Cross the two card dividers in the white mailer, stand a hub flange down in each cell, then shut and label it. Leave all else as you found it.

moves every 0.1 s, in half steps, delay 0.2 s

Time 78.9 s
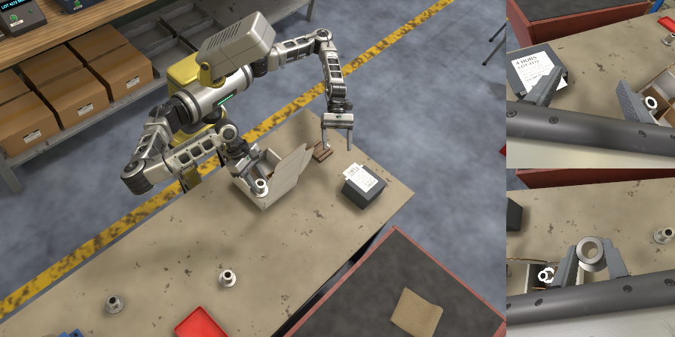C555 R534787440553576463442500418035e444770432 L606810495502546411400500499078e598787615

R498520546500508500500
R505538554500510500500
R518562560500512500500
R530582555500512500500e578498503
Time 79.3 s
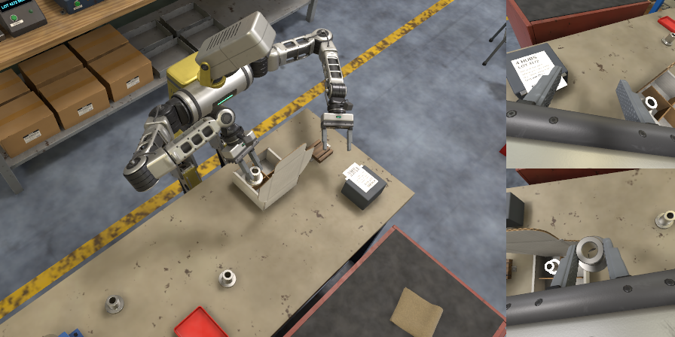C555 R531789452550576459437500423035e449767433 L606810495502546411400500498078e598787615

R540594545502510501500e584510504
R544596536502508501500e585522507
R545592530500508500500e584532508
R541584525501508498500e574534512
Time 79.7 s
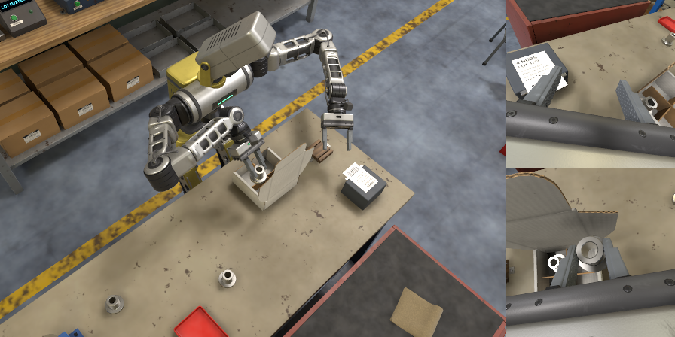C555 R536804462547576455431499427035e462767433 L606810495502546411400500498078e598787616

R527566517
R514546508500502500500
R505522503
hold
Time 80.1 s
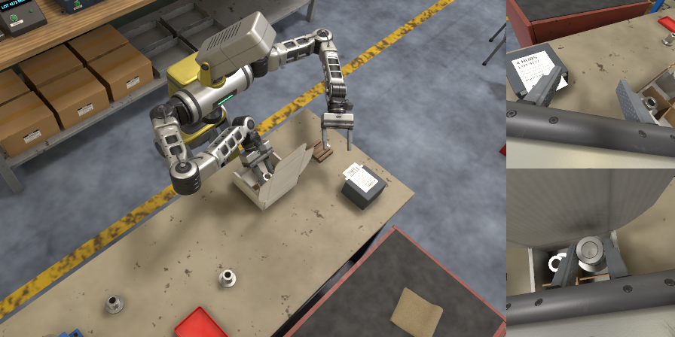C555 R545823467545576453428500431035e479775435 L606810495502546411400500498078e598787616

hold
R498498499
R498502499
R499518502
